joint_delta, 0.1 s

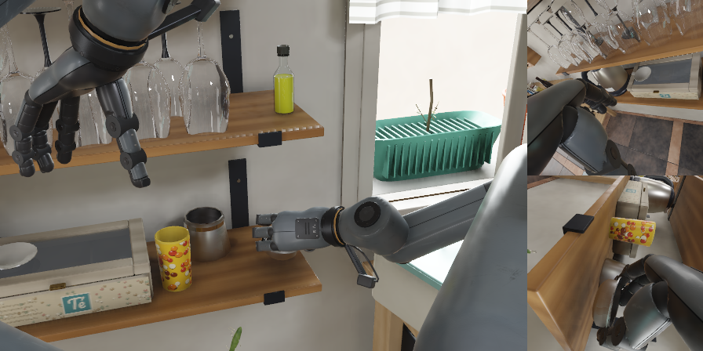R joints -29 80 -9 109 -51 -22 64, 516 -465 46, 62 -61 -50, 75 65 13, 43, tips 17 17 123, 27 80 124, 6 72 124, -15 70 120. L joints 102 44 -59 94 -106 98 -110, 503 -50 349, 0 0 -100, -100 0 0, 96, tips 17 13 122, 29 -106 123, 6 -107 125, -18 -107 121. Torso joints 694. Camera 81 327 564, 47 -79 -40, -87 -50 -3

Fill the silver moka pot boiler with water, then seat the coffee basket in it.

R500500500500500500500485t501506499i499494500m500500500r500500500
